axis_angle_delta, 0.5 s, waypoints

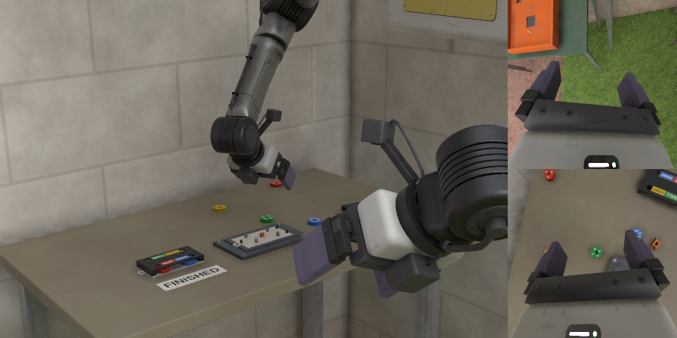R 133 -529 100, -58 -45 -68, -61 79 0, 94. L 395 281 264, 35 -68 -65, -92 -12 -37, 94. Base. Camera 728 868 566, -36 -89 -28, -92 38 -3

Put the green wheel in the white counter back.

right position: 0.0 -0.2 -4.7; rotation: -0.06 0.82 -0.57 0.6; gripper: 5.4
left position: 0.0 0.0 -0.1
